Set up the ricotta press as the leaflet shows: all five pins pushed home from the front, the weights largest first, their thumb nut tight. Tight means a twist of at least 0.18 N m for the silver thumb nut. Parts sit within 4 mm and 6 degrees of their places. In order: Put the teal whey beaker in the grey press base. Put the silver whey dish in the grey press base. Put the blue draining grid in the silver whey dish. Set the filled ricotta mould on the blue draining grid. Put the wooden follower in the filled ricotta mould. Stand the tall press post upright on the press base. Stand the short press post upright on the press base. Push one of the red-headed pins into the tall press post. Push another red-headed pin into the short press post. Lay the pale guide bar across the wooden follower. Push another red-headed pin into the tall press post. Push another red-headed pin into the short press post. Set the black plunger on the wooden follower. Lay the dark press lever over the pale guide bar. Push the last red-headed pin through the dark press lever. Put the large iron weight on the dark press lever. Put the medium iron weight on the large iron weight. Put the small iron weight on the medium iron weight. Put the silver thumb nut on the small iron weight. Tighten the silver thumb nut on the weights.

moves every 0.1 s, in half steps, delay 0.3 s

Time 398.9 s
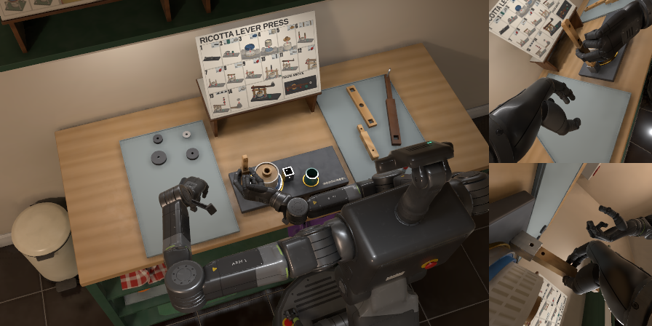C560 R502894471468503595405499468018t514532624i523564625m506565625r490543556l478542551e616882452 L464893443500600501466500406039t515480624i524427625m506426626r490460566l478461559e467819350

R503508500
R501510502
R501510502
R503510500
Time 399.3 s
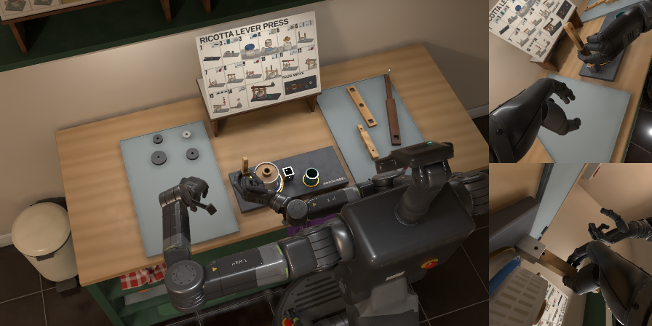C560 R502897470468503595405499468018t514531624i522564625m505564625r490543556l478542551e616882451 L464893443500600501466500406039t515480624i524427625m506426626r490460566l478461559e467819350

R503510500
R503510500
R503506500
R503502500
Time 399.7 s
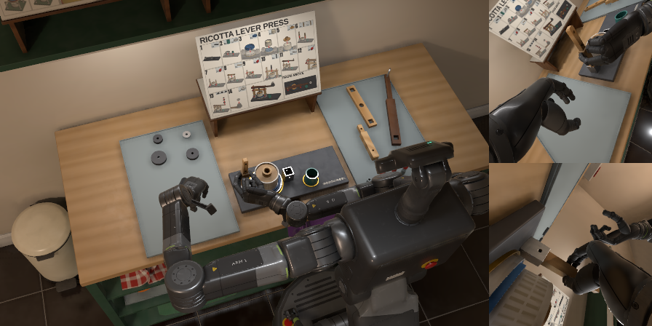C560 R502899470468503595405499468018t514531624i522564625m505564625r490543556l478542551e616883451 L464893443500600501466500406039t515480624i524427625m506426626r490460566l478461559e467819350

hold
hold
hold
Rt501517495i500490497m500492497 L503484500
Rt499500500i500499500m500499500 L503468500
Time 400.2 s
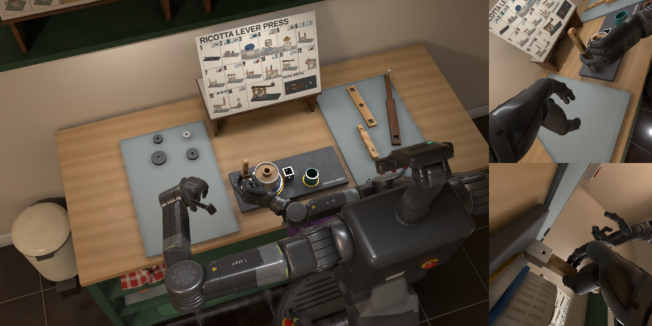C560 R502900470468503595405499468018t514531624i522564625m505564625r490543556l478542551e616883450 L464893443500600501466500406039t515480624i524427625m506426626r490460566l478461559e467819350

Rt500499500i500501500m500501500 L503444500
Rt500499500i499502500m500502500 L503432500
Rt500499500i499502500m500502500 L501436502
R502498499t500498500i500503500m500502500 L501454502
R506498491t500491500i501508500m500508500r500498503l500499503 L504476502
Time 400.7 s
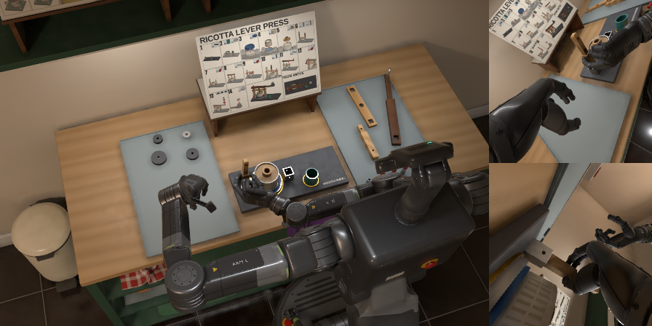C560 R502901470468503595405499468021t514529625i523565625m505565625r490543556l478542551e616883450 L464889443500600500466500406039t515480624i524427625m506426626r490460566l478461559e467816349

R510498480t501491500i501508500r500499503 L503490500
R522496466497500500500i501504500m501505500r500498506l501498506e512510496
R536492458493500498500i501501500r500500504l501499503
R556486471484500495500r500500502l500500503
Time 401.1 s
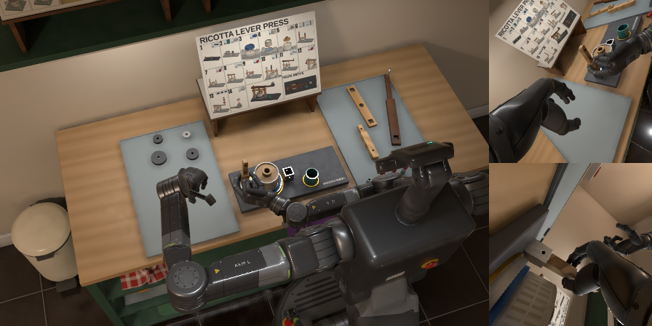C560 R502900470468503595405499468029t514526625i522570625m505569625r490543557l478542552e616883450 L464878443500600501466500406039t515480624i524427625m506426626r490460566l478461559e468813347

R574482495474500492500r500500502l500500502
R585478527467500489500e572500544
R589476549463502487500r500500502e575486557
R588472562460502487500r500500502l501500501e573474565
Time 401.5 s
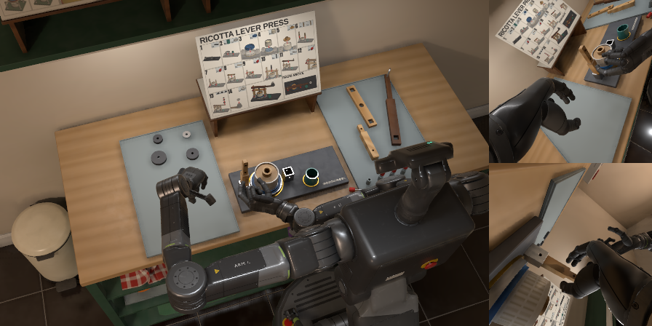C560 R509899463468509594405499468040t515519624i523574625m506574625r490541562l478540557e622886450 L464878443500600501466500406039t515480624i524427625m506426626r490460566l478461559e468813347

R588474562460502487500e575466564
R588476562460500487500e575456564
R588478562460500487500r500499501l500499501e577448563
R588480564459502488500
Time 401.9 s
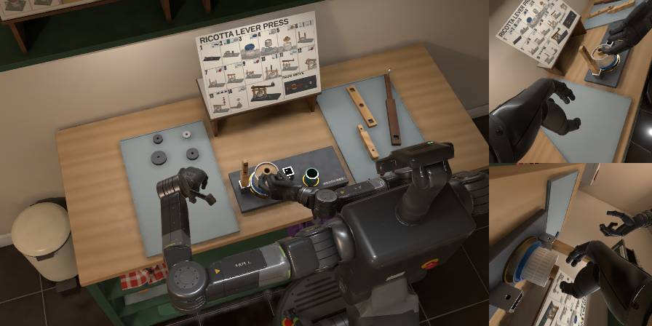C560 R526896470470534589405499468040t515519625i524574625m506574625r490541564l478540558e637884460 L464877443500600501466501406039t515480624i524427625m506426626r490460566l478461559e468813347

R588484564460502487500
R588490564460502487500
R589494563460500487500
R589498563458500487500
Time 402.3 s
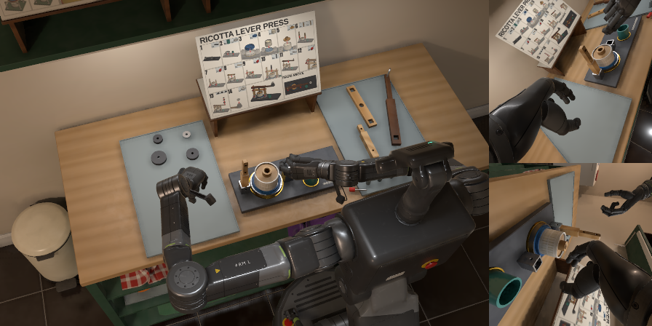C560 R543893482474559576405499468040t515519625i524574625m506574625r490540566l479539560e653875473 L464878443500600501466500406039t515480624i524427625m506426626r490460566l478461559e468813347

R589502566458502487500
R589508566459502485500
R588512564460502487500
R588516564459502488500
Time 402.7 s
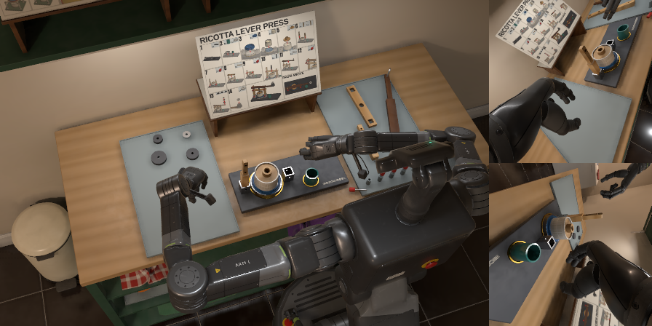C560 R561893494480580557405499468040t515519625i524574625m506574625r490540566l478539560e670861480 L464878443500600501466500406039t515480624i524427625m506426626r490460566l478461559e468813347

R587520563459500488500
R585524561460500487500
R587524563460500487500
R587526563460500487500
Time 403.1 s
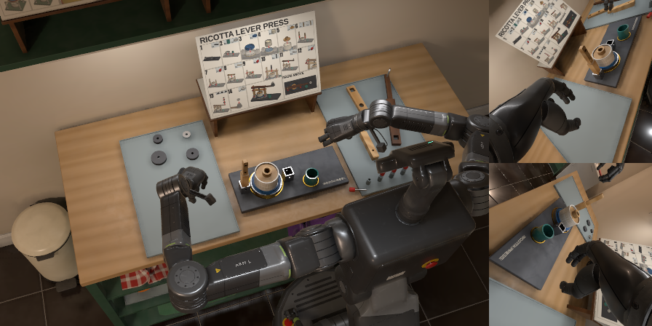C560 R579896506489594533405500470040t515519625i524574625m506574625r490540566l478539560e682850482 L464878443500600501466500406039t515480624i524427625m506426626r490460566l478461559e468813347

R588530562459500488500
R582534556462500489500
R574540552466500488500
R553546538477500489500
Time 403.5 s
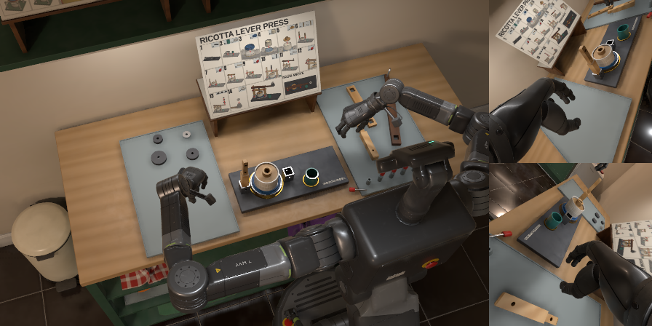C560 R597901518498600506405500470040t515519625i524574625m506574625r490540566l478539560e683848482 L464878443500600501466500406039t515480624i524427625m506426626r490460566l478461559e468813347

R535550524485500494500
R517542510
R507528502
R503512500
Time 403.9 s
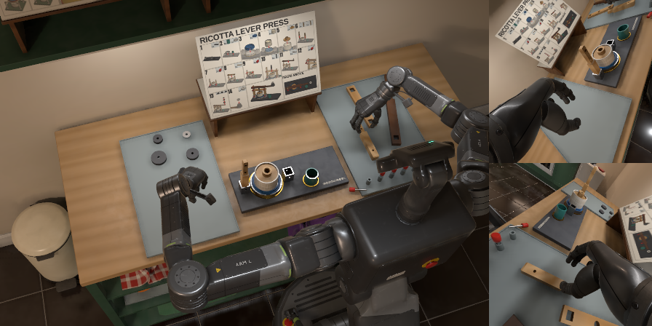C560 R610908527504599484405499469040t515519625i524574625m506574625r490540566l478539560e674850485 L464878444500600501466500406039t515480624i524427625m506426626r490460566l478461559e468813347

hold
hold
hold
R502506499
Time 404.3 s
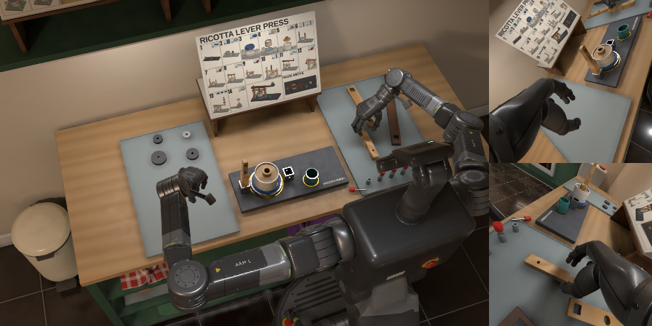C560 R613915529506598480405499469040t515519625i524574625m506574625r490540566l478539560e670852485 L464878444500600500466500406039t515480624i524427625m506426626r490460566l478461559e468813347

R502514499
R500522497500502500500
R500526500
R502528499e488504501
R502524499
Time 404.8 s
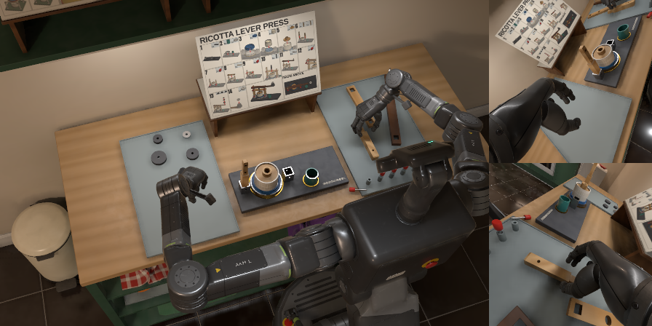C560 R613917529506598480405500469040t515519625i524574625m506574625r490540566l478539560e669852485 L464878444500600500466500406039t515480624i524427625m506426626r490460566l478461559e468813347

R502518499
R502514499
hold
hold
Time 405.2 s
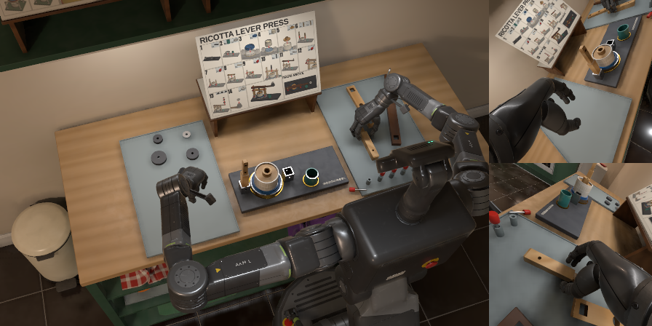C560 R613922529506598480405500470040t515519625i524574625m506574625r490540566l478539560e667854485 L464878444500600501466500406039t515480624i524427625m506426626r490460566l478461559e468813347

hold
Rt500506500i500495500m500495500
hold
Rt500505500i500495500m500495500
Rt500505500i500495500m500495500
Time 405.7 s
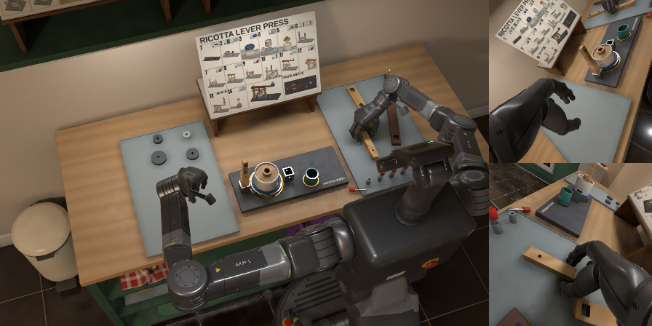C560 R613924529506598480405500470040t515519625i524574625m506574625r490540566l478539560e666854485 L464878444500600500466500406039t515480624i524427625m506426626r490460566l478461559e468813347

Rt500504500i500495500m500495500
Rt500505500i500495500m500495500
Rt500505500i500495500m500495500
Rt500501500i500499500m500499500
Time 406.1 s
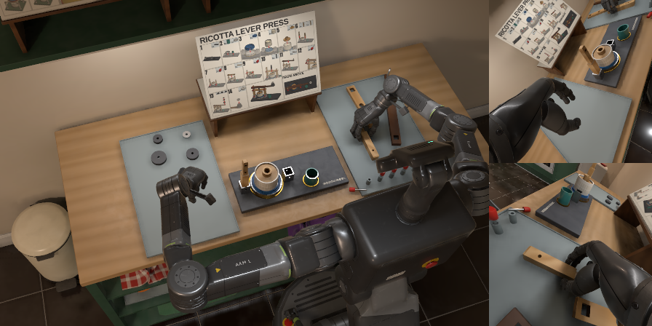C560 R613924529506598480405500470027t515525625i524568625m506568625r490540566l478539560e666854485 L464878444500600500466500406039t515480624i524427625m506426626r490460566l478461559e468813347

Rt501513496i499494498m500494497r500500499l501501499
Rt503526490i498488495m499488494r500500497l501500497
Rt504535484i498483493m499484492l501500497
Rr500500497
R502494499t503533486i497482494m499483493r500500497l501500497
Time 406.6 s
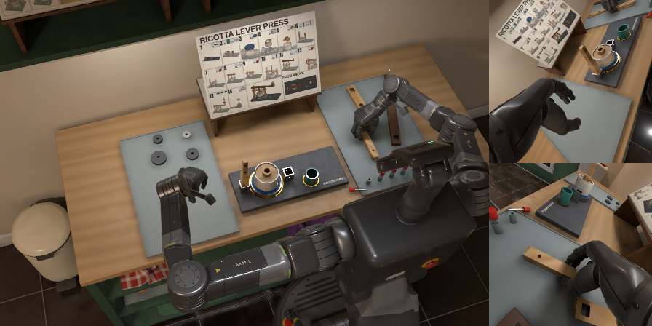C560 R613924529506598480405500470020t515529624i524564625m507564625r490540565l479539559e666854485 L464878444500600500466500406039t515480624i524427625m506426626r490460566l478461559e468813347

R502484499
R499466498503500500500r500500497l500500498
R494446495506500501500t504533485r500501497l500500498
R482434486512500503500
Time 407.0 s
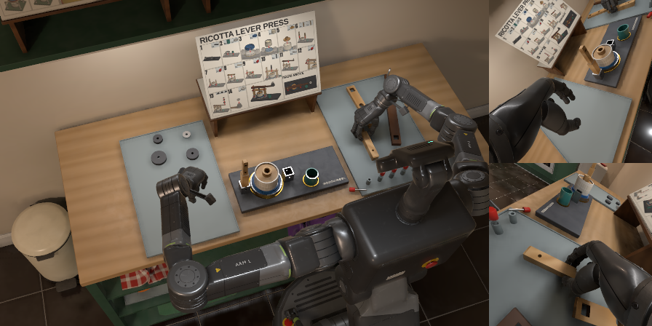C560 R613924529506598480405500470018t515531624i523563625m506563625r490540561l479539555e666854485 L464878444500600500466500406039t515480624i524427625m506426626r490460566l478461559e468813347

R468432474520500507500r500501498l500501498
R455440463527500510500
R446450458533500511500
R441458454536500511500r499501499l500501499e542486486
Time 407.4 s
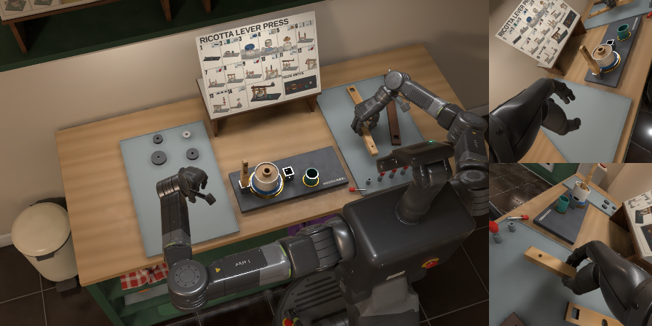C560 R610913527505599486405501470018t515531624i523564625m506563625r490541558l479539553e673851485 L464878444500600500466500406039t515480624i524427625m506426626r490460566l478461559e468813347

R440462453537500513500
R438464454537498513500
R438466454537498513500t503532486m499483492r500501499l500501499
R438466454538500514500
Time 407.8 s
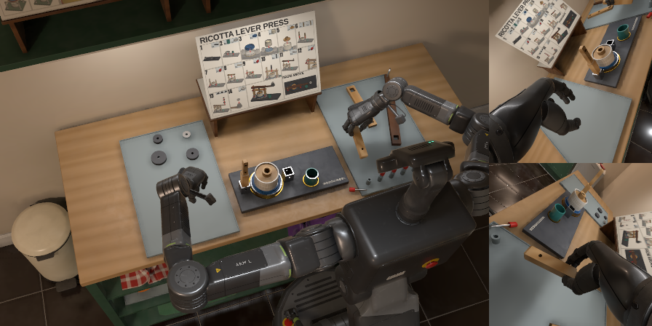C560 R599904520498600510404501471018t515531624i523564626m506563625r490542557l478541552e683849482 L464878443500600501466500406039t515480624i524427625m506426626r490460566l478461559e468813347

R440468453538500514500
R440470453537500513500
R438470454538498511500
R437470455538498511500
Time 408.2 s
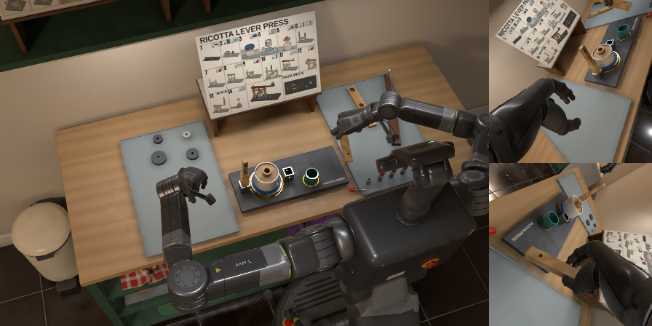C560 R587898513491594532404501470018t515531624i523564626m505563625r490542556l478542551e686848480 L464878443500600500466500406039t515480624i524427625m506426626r490460566l478461559e468813347

R438472457538500511500
R439472458540500513500
R441474457540500513500
R442474459538500511500
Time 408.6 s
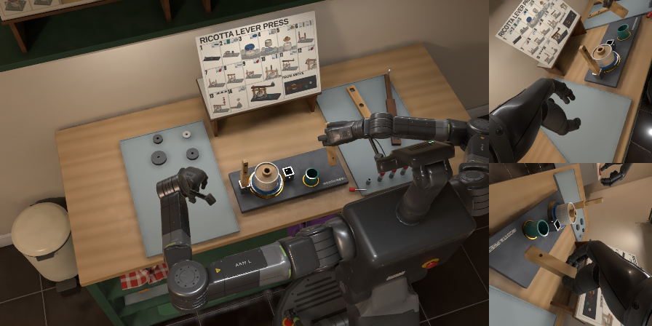C560 R572891503482580558405501470018t515531624i522564626m505563625r490543556l478542551e682853480 L464878443500600501466500406039t515480624i524427625m506426626r490460566l478461559e468813347

R438476457538500511500
R439476458540500513500
R439478458540500513500
R440482460537500513500
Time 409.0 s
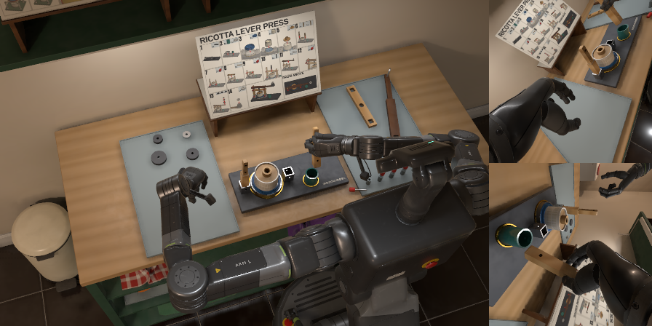C560 R559885495476560577405501470018t515531624i522564626m505563625r490543556l478542551e671864478 L464878443500600501466500406039t515480624i524427625m506426626r490460566l478461559e468813347

R441490461536500511500t502532486r500501500e439540471
R451504467533500511500
R465520476525500507500
R479528486514500505500
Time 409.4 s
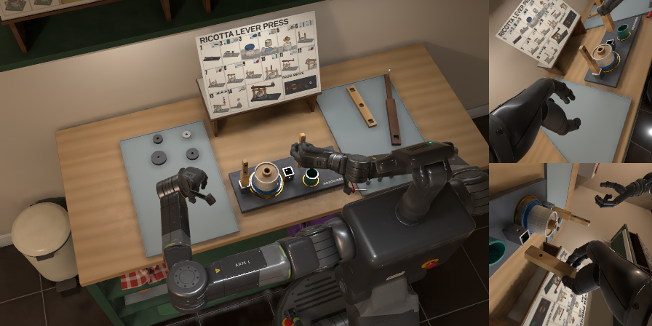C560 R547881487472536589405500470018t515531624i522564626m505563625r490543556l478542551e658875472 L464878443500600501466500406039t515480624i524427625m506426626r490460566l478461559e468813347

R492526493507498502500
R500518497
R504508502
hold
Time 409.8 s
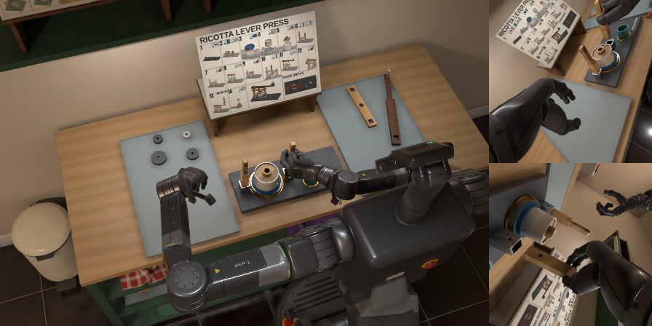C560 R540883483471522593404500471018t515531624i522564626m505563625r490543556l478542551e651881466 L464878443500600501466500406039t515480624i524427625m506426626r490460566l478461559e468813347

hold
hold
R501502502
R504506502499498498500
R504508502498496497500
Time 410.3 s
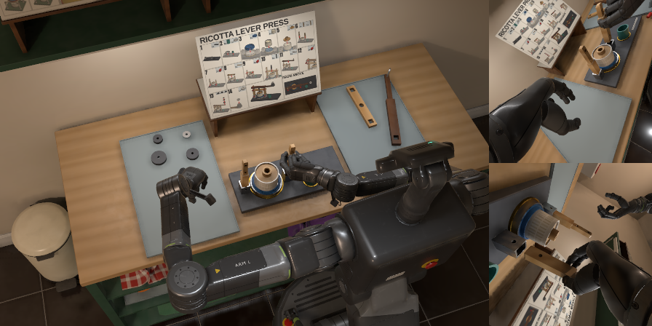C560 R540886482470521593405500470018t515531624i522564626m505563625r490543556l478542551e652882465 L464878443500600501466500406039t515480624i524427625m506426626r490460566l478461559e468813347

R504506502498494497500
Rt501532486i499482493
hold
hold
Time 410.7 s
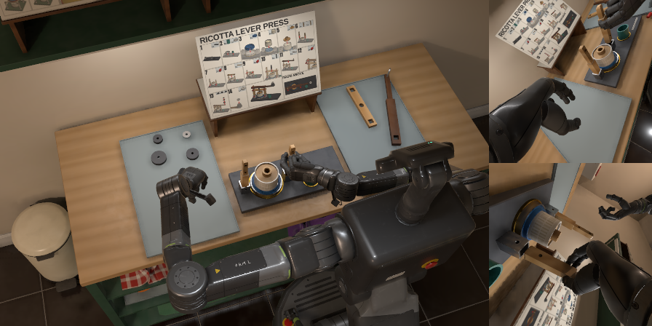C560 R540887482470522593405501469018t515531624i522564626m505563625r490543556l478542551e652882465 L464878443500600501466500406039t515480624i524427625m506426626r490460566l478461559e468813347

R500500500498500501500
R500504500
R502508499498500501500
R503510500
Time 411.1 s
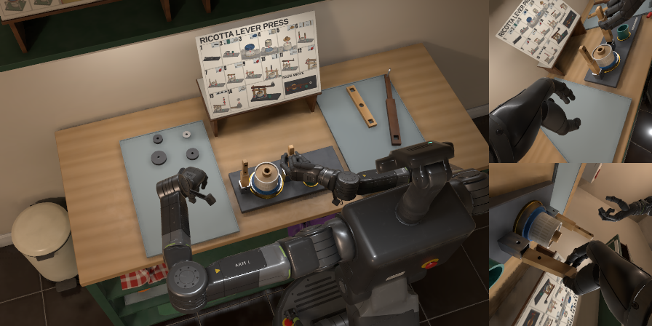C560 R540888482468522592406502467018t513530624i524562625m505563625r490543556l478542551e653881466 L464878443500600501466500406039t515480624i524427625m506426626r490460566l478461559e468813347

R503510500
R503512500t505533486
R501498502500500500500
hold
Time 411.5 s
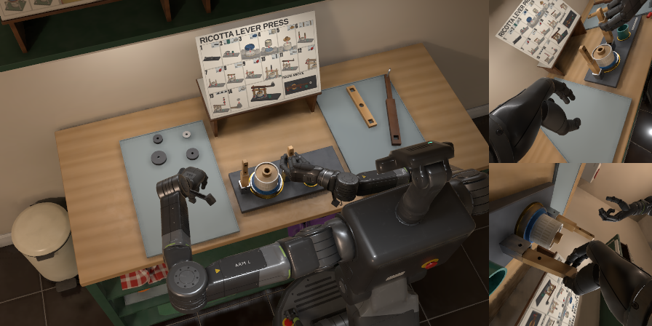C560 R539889482468523592406501467018t512530624i524562625m505564625r490543556l478542551e653882465 L464878443500600501466500406039t515480624i524427625m506426626r490460566l478461559e468813347

R503498500
hold
hold
hold
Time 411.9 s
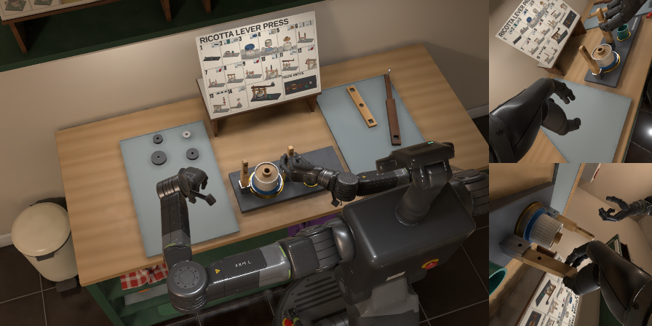C560 R539889482468523592406501467018t512530624i525562625m505563625r490543556l478542551e653882465 L464878443500600501466500406039t515480624i524427625m506426626r490460566l478461559e468813347

Rt506533486
R501496502
R501492502500502503500
R501492502500502510500
R503496500499504516500
hold
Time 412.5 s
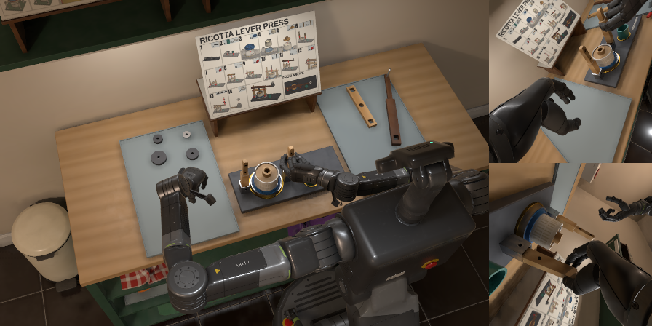C560 R540889482468523592406501467018t513530624i525562625m505563625r490543556l478542551e653882465 L464878443500600501466500406039t515480624i524427625m506426626r490460566l478461559e468813347

R502498499
hold
Rt507533486i496482493m500483491
hold
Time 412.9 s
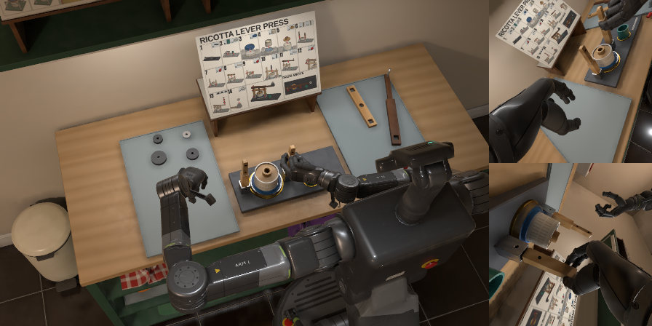C560 R540889482468521592405494469018t513530624i525562625m505563625r490543556l478542551e654884462 L464878443500600501466500406039t515480624i524427625m506426626r490460566l478461559e468813347

R501500502
R501502502502500499500
R501506502
R501508502502500499500t504533486m501485493
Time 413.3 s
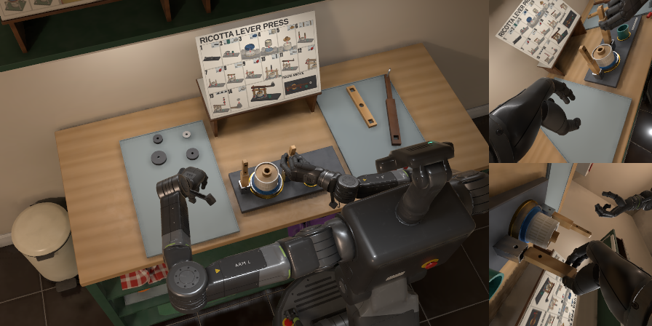C560 R540888482468521592405494469018t515530624i523563625m505562625r490543556l478542551e654884462 L464878443500600501466500406039t515480624i524427625m506426626r490460566l478461559e468813347

R502510499
R503514500
R501498502500500500500
R502498503
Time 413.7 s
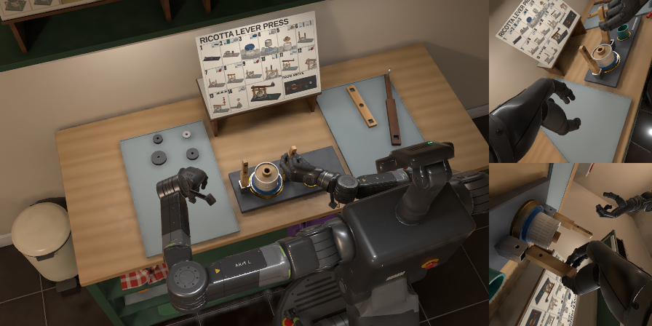C560 R539889482468520593405495469018t515530624i523563625m506562624r490543556l478542551e654885461 L464877443500600501466500406039t515480624i524427625m506426626r490460566l478461559e468813347

hold
hold
hold
hold
